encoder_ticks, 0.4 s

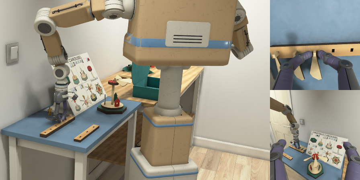R joints 31 38 -14 103 -65 26 139, 400 -111 1252, 12 99 -7, 99 -12 -2, 126, tips 0 -74 146, 0 74 147. L joints 59 64 -118 93 -34 -15 77, 230 453 835, 0 0 -100, -80 60 0, 12, tips 0 14 146, 0 -14 146. Torso joints 681. Base. Camera -1459 659 1467, 91 -31 -27, -30 -95 7
2404,2477,1889,3224,1308,2340,3630,126,0,-74,146,0,74,147,2721,2776,701,3105,1664,1874,2929,12,0,14,146,0,-14,146,681,0,0,2048

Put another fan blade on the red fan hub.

2404,2477,1889,3224,1308,2340,3630,126,0,-74,146,0,74,147,2722,2776,702,3106,1662,1873,2930,5,0,9,146,0,-10,146,681,0,0,2048
